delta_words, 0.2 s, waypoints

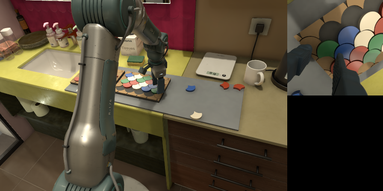R -13 619 767, -6 98 19, -29 -20 94, 44. Base. Camera 1500, -8 67 74, 99 12 0

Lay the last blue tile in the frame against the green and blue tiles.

R right 44 up 1 tipnear 1 ccw 12 B500500500
